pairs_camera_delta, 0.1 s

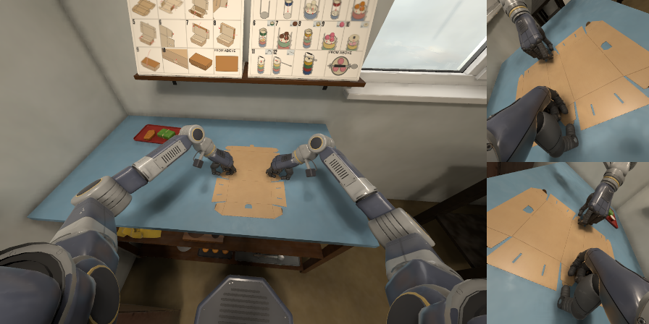R 151 71 713, 0 67 75, -98 -16 15, 9, tips 18 29 107, 18 63 107, 6 43 74, -10 40 66, -22 39 60. L -89 57 722, -12 67 73, -99 -3 -14, 10, tips 18 -28 108, 18 -64 108, 6 -43 74, -10 -40 66, -21 -39 59. Base. Head 4 48. Camera 574, 0 -67 -74

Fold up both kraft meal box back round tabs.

R: position x=-1 y=+2 z=+2 rotation rx=-0.1 ry=+0.1 rz=-0.1 grip=+1 thumb thumb_x=+0 thumb_y=+0 thumb_z=+0 index index_x=-1 index_y=+4 index_z=+3 middle middle_x=+0 middle_y=+0 middle_z=-1 ring ring_x=+0 ring_y=+0 ring_z=-1 little little_x=+0 little_y=+0 little_z=+0 | L: position x=+7 y=+0 z=+0 rotation rx=-0.1 ry=+1.5 rz=-1.1 grip=-1 thumb thumb_x=+0 thumb_y=-2 thumb_z=-2 index index_x=-1 index_y=-4 index_z=+2 middle middle_x=+0 middle_y=+0 middle_z=+0 ring ring_x=+0 ring_y=+0 ring_z=+0 little little_x=+0 little_y=+0 little_z=+0 | base forward=+0 left=+0 turn_left=+0.0
